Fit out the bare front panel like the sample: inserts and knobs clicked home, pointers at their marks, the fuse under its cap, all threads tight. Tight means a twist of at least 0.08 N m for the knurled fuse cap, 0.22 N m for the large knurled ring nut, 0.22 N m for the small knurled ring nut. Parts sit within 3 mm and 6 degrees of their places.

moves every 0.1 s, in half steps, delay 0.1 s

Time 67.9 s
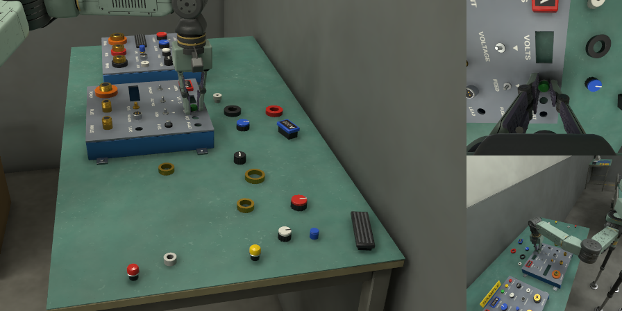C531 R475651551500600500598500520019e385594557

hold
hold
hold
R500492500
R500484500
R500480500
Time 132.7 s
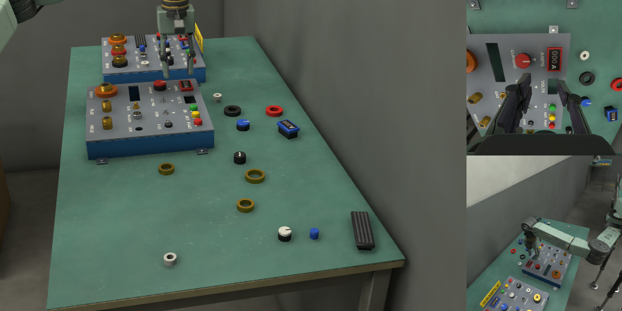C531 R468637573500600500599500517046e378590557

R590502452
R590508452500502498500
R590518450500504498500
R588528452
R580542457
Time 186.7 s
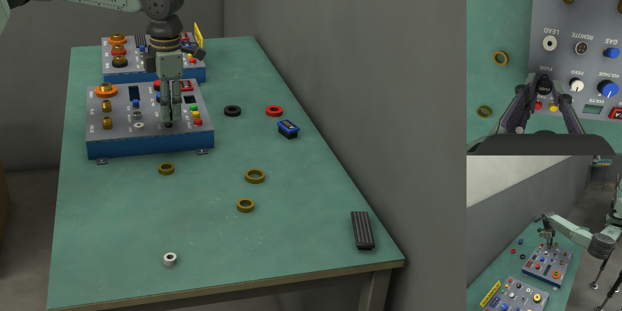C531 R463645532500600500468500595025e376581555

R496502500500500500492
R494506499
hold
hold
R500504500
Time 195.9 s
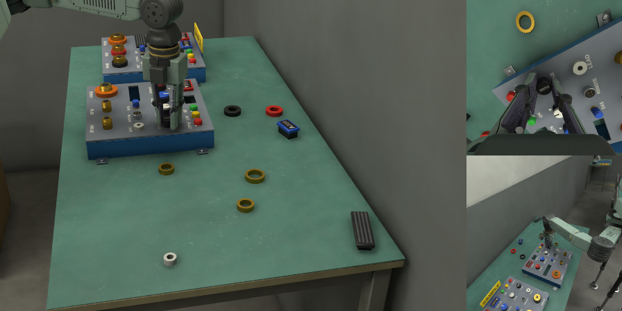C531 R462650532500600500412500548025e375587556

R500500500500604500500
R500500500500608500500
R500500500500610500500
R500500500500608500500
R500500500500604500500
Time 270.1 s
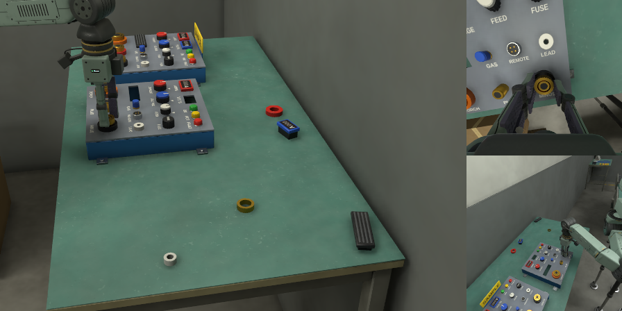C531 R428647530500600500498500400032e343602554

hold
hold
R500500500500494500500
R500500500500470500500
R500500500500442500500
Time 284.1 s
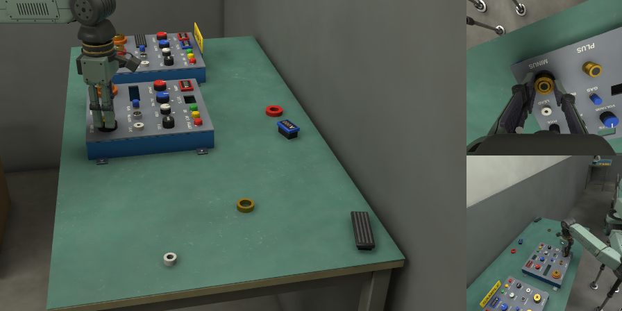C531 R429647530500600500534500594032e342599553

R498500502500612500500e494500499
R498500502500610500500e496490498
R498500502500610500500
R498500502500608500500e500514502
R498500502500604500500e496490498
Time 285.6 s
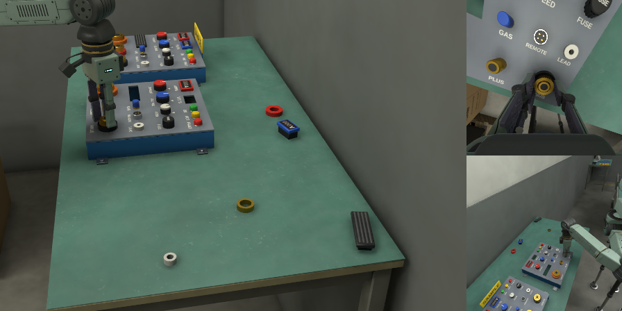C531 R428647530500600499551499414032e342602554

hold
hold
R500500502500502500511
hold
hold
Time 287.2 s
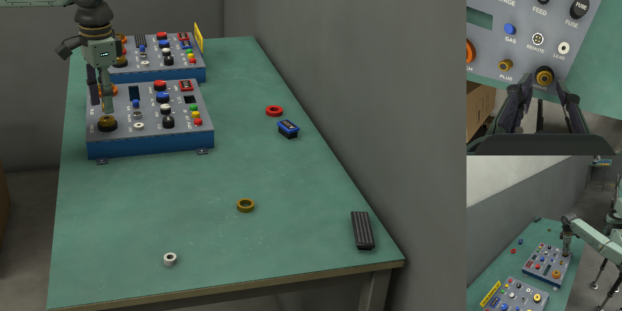C531 R428637530500600499548499412043e342590552

hold
hold
B504500500
B516498500
B531497500
B541496500
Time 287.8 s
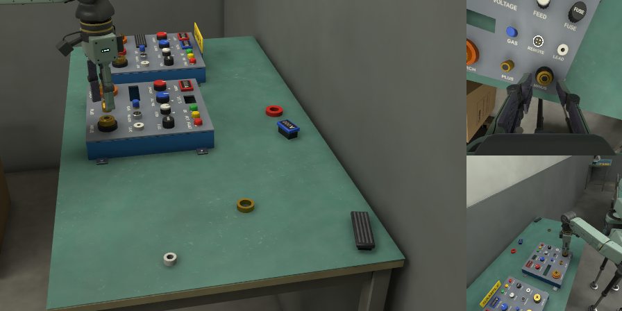C531 R430636531501600499548499412043e344590553

B539496500
B527497500
B511498500
hold
hold
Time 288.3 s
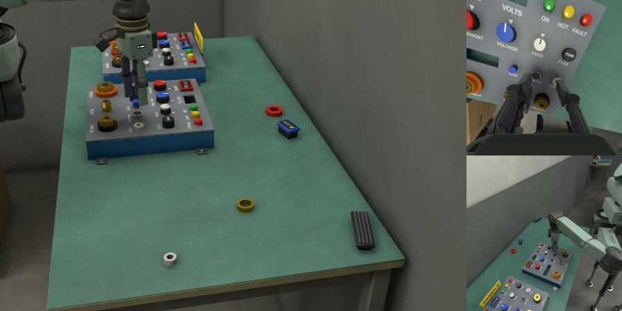C531 R446637537500600499548499412043e359590559

hold
hold
hold
R507488495500496500503
R516478488500490500500
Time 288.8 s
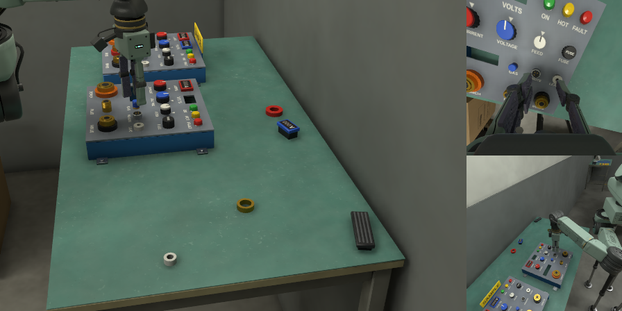C531 R445637537500600499548499412043e359590559

R535476476500484500500
R553478462500482500500
R571484448500480500500
R582490439500480500500
R586496438500480500500
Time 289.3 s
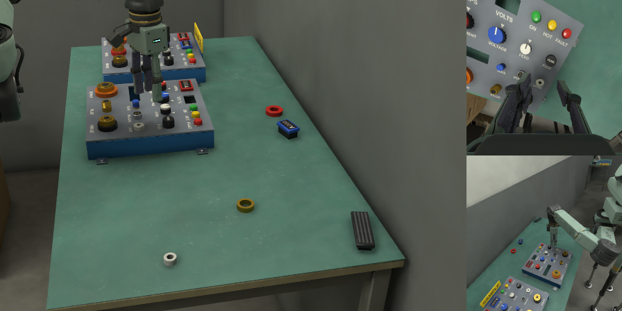C531 R456632529500600500559500420046e372582560

R586500438500480500500
R586502436500480498500e613498497
R588504436498480498500e614508493
R586510436498480498500
R586510436500480498500
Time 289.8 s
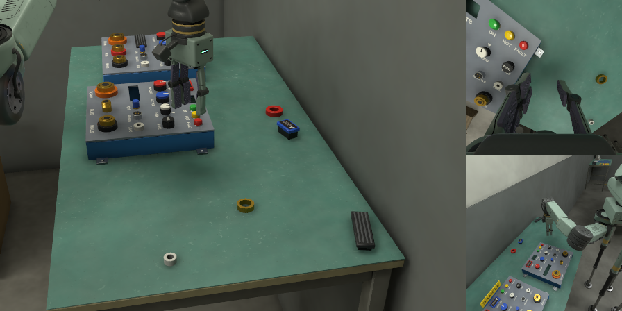C531 R479631512499600499573500432046e402577560

R584510437500482498500e608520472
R588512438500482498500e608528468
R586516440500480500500
R584514437500480498500
R584516437500480498500
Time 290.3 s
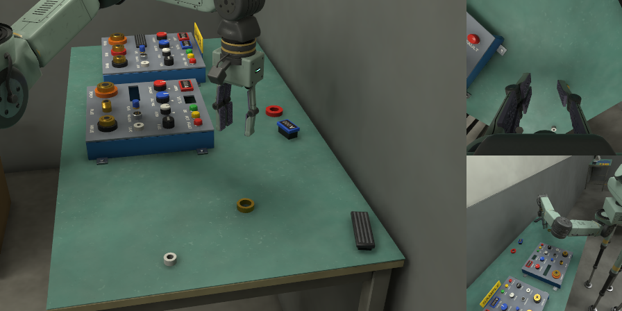C531 R502635495499600500584501446046e431579550

R584518439500480498500
R586520438500480498500
R584520437498482498500
R584522439498482498500
R583524441500480498500
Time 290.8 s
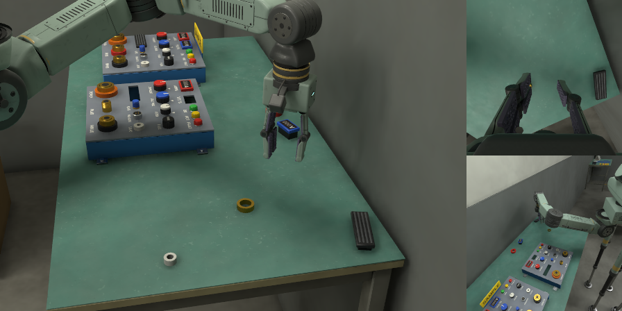C531 R526640476499600499593501464046e457582529

R583526441500480498500
R584530439500480498500
R581536443500480498500
R575538448500482496500
R561538457500482498500
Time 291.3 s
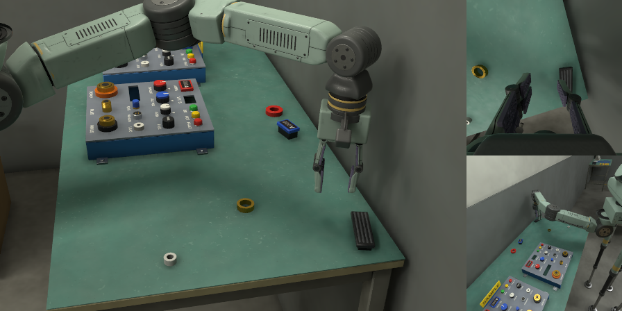C531 R546646462499600499598501481046e470588510

R548536467500482498500
R530532481500488498500
R515526494
R506514501
R502504500500500498500
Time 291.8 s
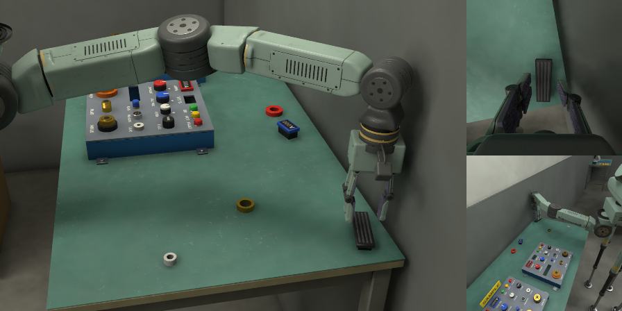C531 R557656454499600500600500493046e477595494

hold
R500500502
R500502500
R497508494
R495514489
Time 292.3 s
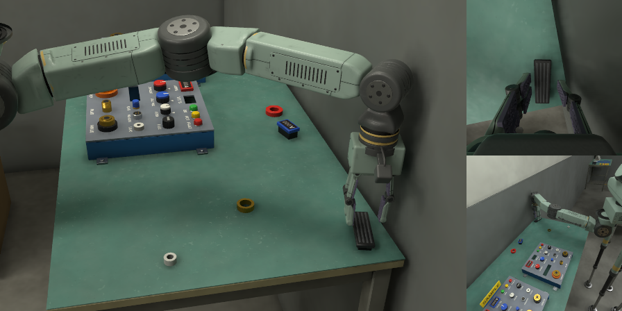C531 R557656454500600500600500493046e477595495

R497518492
R498518496
R498516500
R500514500
hold
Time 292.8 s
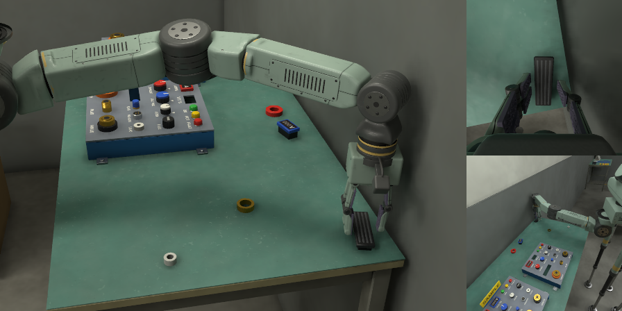C531 R556660452500600500600500493046e477597495

hold
hold
R500500500500500500460
R500500500500500500460
R500500500500500500460
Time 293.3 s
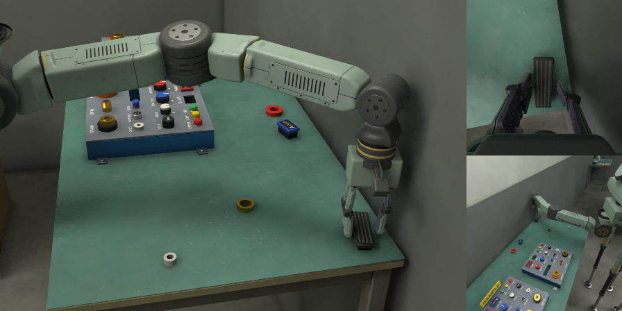C531 R557661452500600500600500493043e477598495

R500500500500500500460
hold
hold
hold
hold
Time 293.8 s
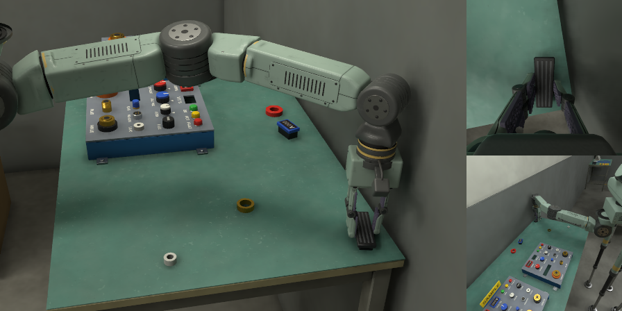C531 R557661452500600500600500493031e477598495

hold
hold
R498486504
R493472509500498500500
R477460523500496500500
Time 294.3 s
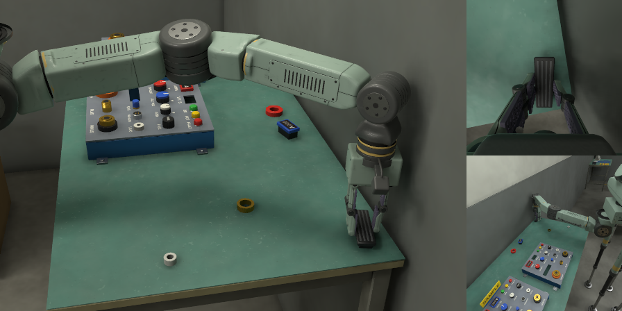C531 R556659452500600500600500493031e477597495

R461458540500496500500
R447458556498496500500
R436462567498496502500
R431466570500496504500
R429470572500496502500
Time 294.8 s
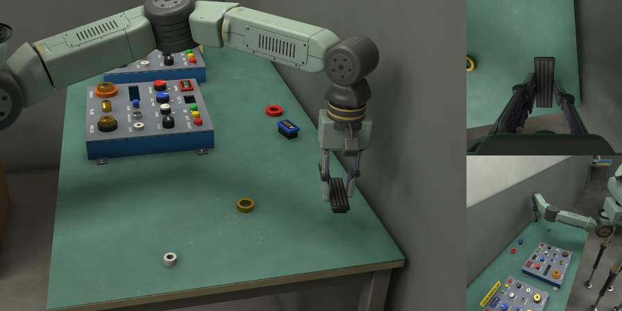C531 R544649465501600499600499497031e469589513

R427474572500496502500
R427476574500496502500
R429480574500496502500
R427480576500496502500
R427482576500496502500
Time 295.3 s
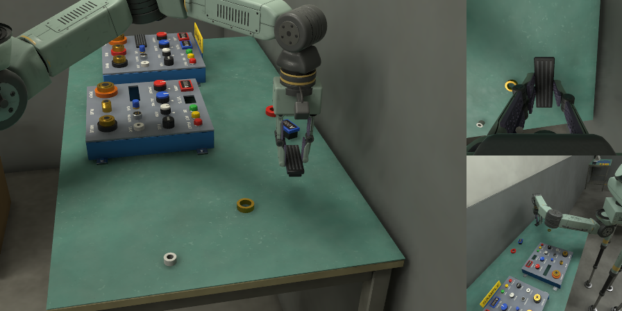C531 R523642487501600499600499501031e448581539

R427482576500496502500
R427484574500496502500
R427486576500496502500
R427486576500496502500
R427486576500496502500
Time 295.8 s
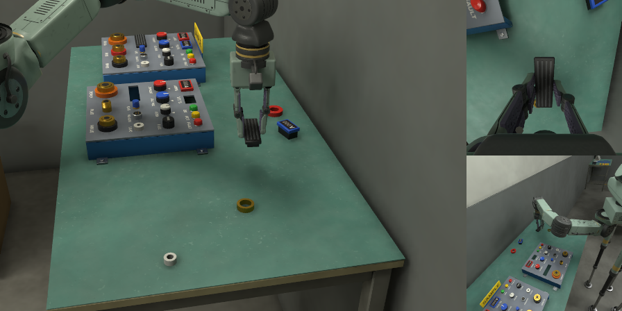C531 R505638505501600499600499504031e430578551

R429488574500496502500e410490530
R429490574500496502500
R427492576500496502500
R429492574500496502500
R429492574502496502500
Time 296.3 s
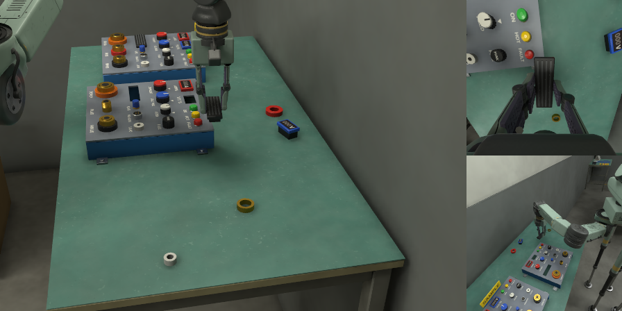C531 R486635525501600499600499508031e404577559

R427494574502496502500
R429496574500496500500
R429496574500496500500
R429498574500496502500
R427500574500496502500
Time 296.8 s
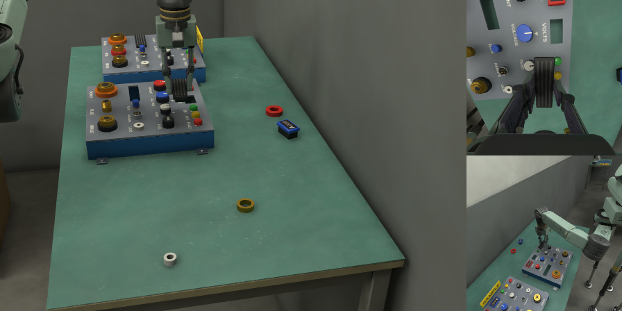C531 R464634547501600499599500512031e375581561

R427502574500496500500
R427504574502496500500
R429508574502496502500
R429514574500496502500
R434524567500496500500
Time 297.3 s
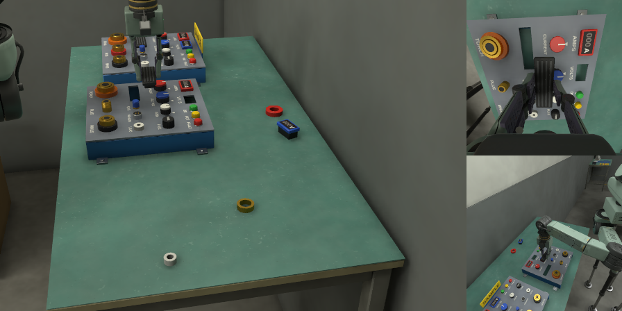C531 R445636567500600499599500515031e356586557

R443534560502496500500
R466544536502496500500
R486550514500496502500
R498540502
R502524500
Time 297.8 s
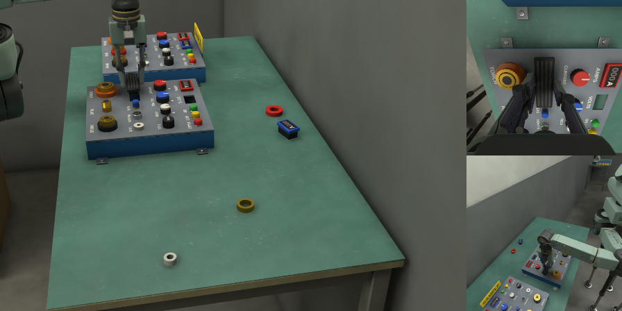C531 R437646575500600499598500518031e349593555

R500510500
hold
hold
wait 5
R502500498
R504500496
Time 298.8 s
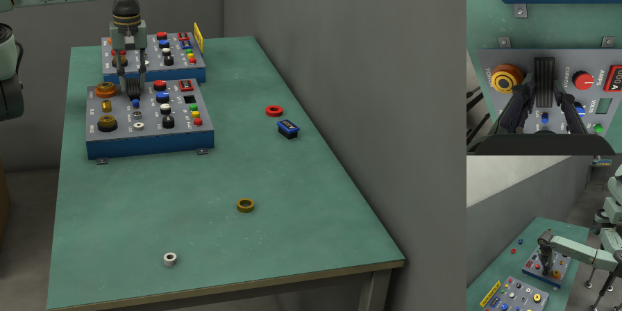C531 R437648575500600499598500518031e349593555

R504500496
hold
R500504500
R500510500
R500512500
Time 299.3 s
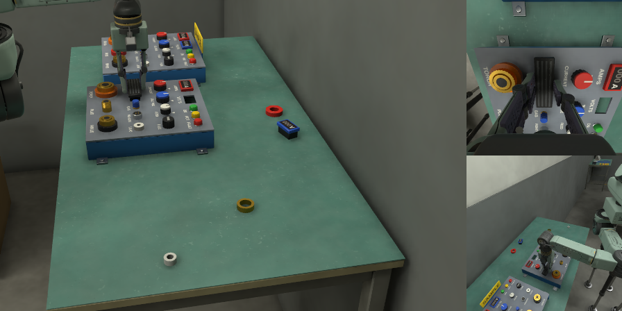C531 R437648575500600499598500518031e350593556

R500512500
R500514500
R500512500
R500514500
R500518500500498500500
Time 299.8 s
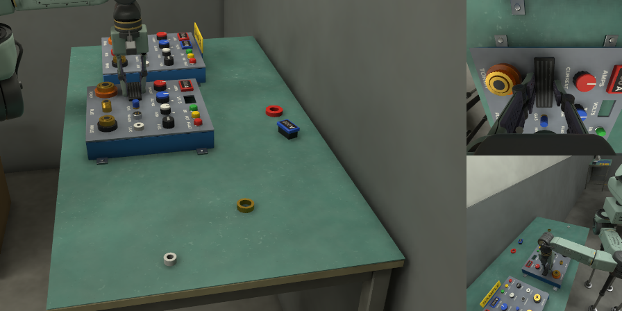C531 R437650575500600500598500518031e349595556

R500522500
R500526500
R502530500
R502532500
hold
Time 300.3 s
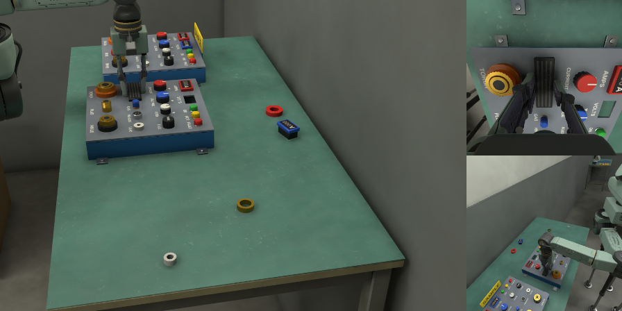C531 R437651575500600500598500519031e349595556

hold
R502520500
R502508500
R502502500
R502496500
hold
R502494500
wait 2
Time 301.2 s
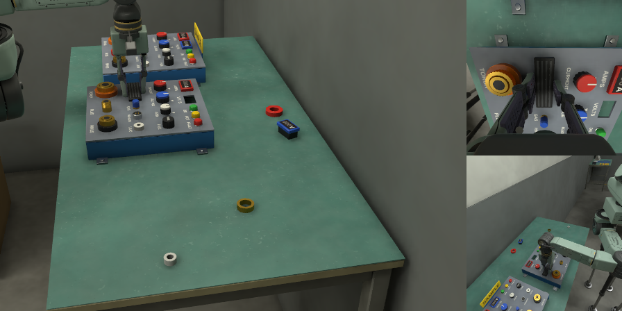C531 R437651575500600500598500519031e349595556

R502494500500500500510
hold
hold
hold
hold
hold
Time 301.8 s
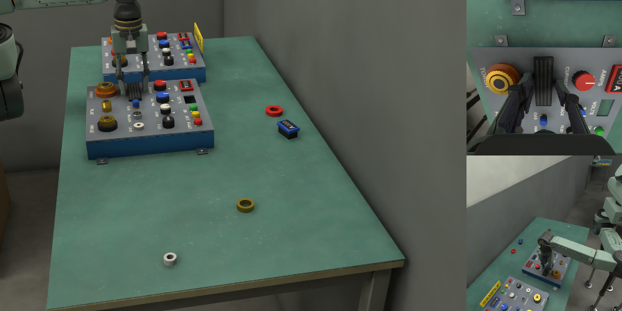C531 R437650575500600500598500519041e349594556

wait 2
R500486500
R500470500
R506450497500496500500
R521440492500492500505
R554452484500492500500
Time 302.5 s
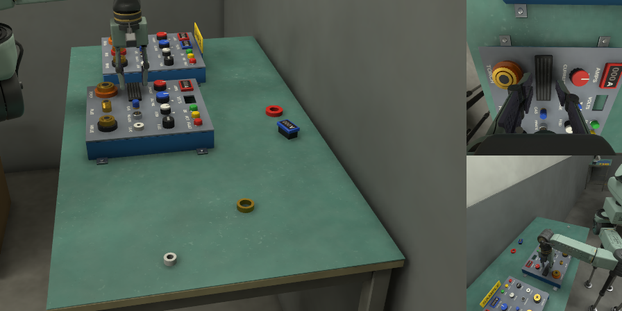C531 R438644575500600500598500520041e350591555

R583474476500492500500
R598488469500492500500
R600496470500492500500
R602502468500492500500
R604506468500492498500
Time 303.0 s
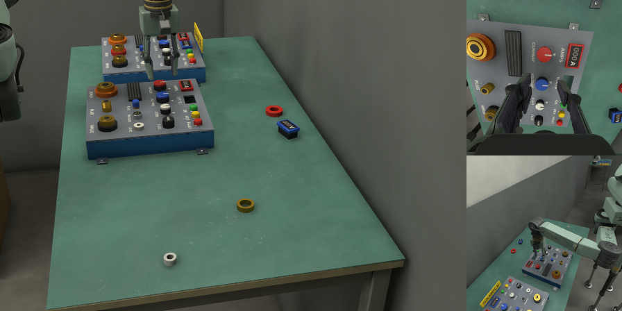C531 R459636568500600500596500528046e369585561

R602508470500492498500
R602510468500492498500
R600514470502492498500
R602516470502492498500
R600516470500492498500
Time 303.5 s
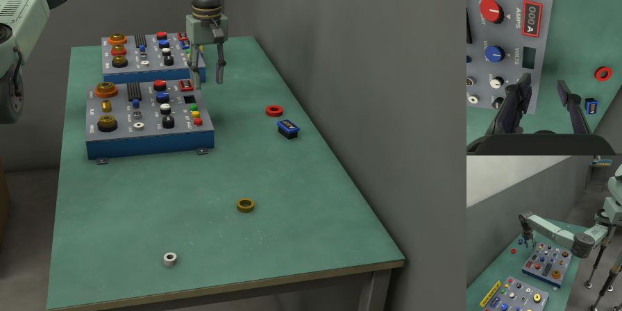C531 R487639560500600500594500535046e397584563

R600518470500492498500
R598522469500492498500
R598524471500492498500
R594530473502492498500
R588532474502492498500
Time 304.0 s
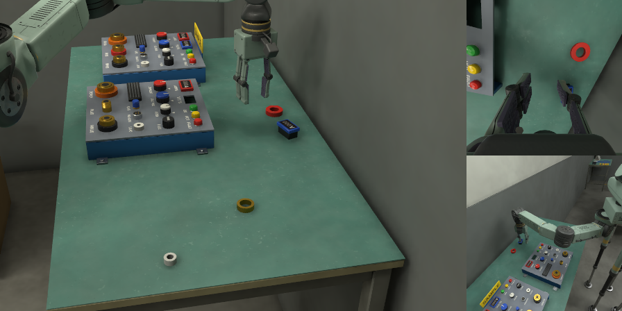C531 R514644551500600499591500542046e424587557

R575534477500492498500
R556532484500492498500
R535530492500494498500
R517524496502494498500
R506514501
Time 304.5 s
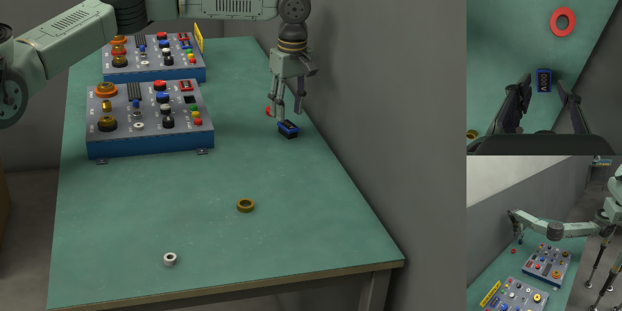C531 R531653546500600500587500549046e441593548

hold
R500500502
hold
hold
R498506496
R497510492498502500500
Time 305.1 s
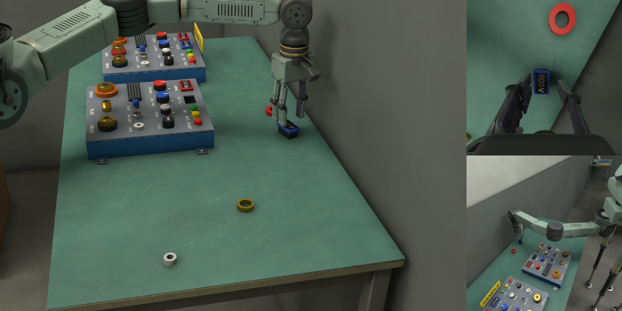C531 R532654546501600501587499550046e441594548

R497514494
R498514498
R500514500
R500512500
R500508498
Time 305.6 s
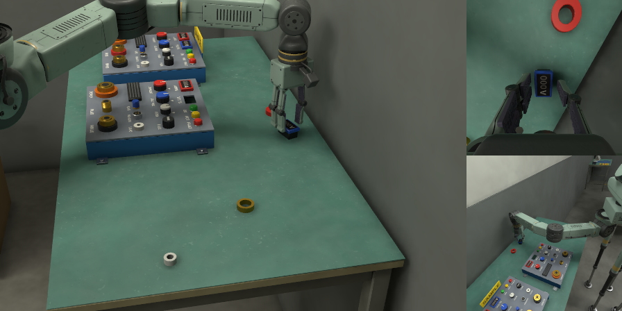C531 R531658545501600500587499549046e441595549

hold
hold
R500500500500500500460
R500500500500500500460
R500500500500500500460
R500500500500500500460
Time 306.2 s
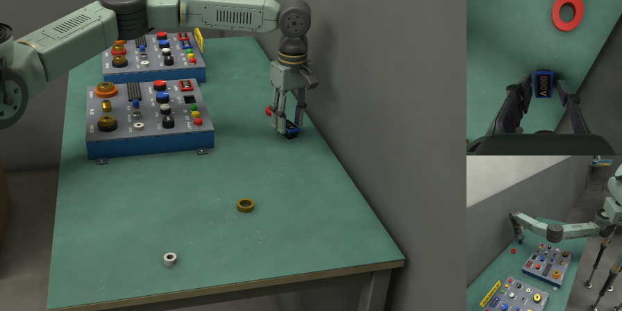C531 R531658544501600500587499549042e441596549

R500500500500500500466
hold
hold
hold
hold
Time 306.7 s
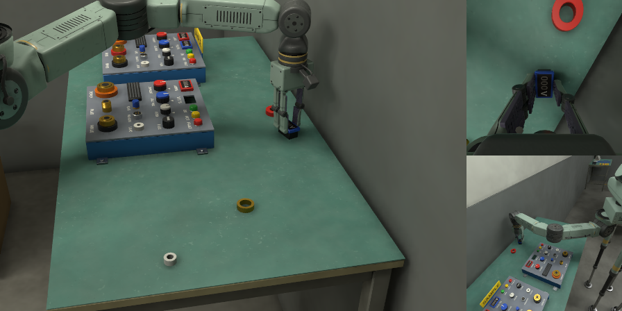C531 R531658544501600500587499549031e441596549

hold
R498486502500502500500
R492470503500506500500
R475456509500508500500
R456450517500508500500
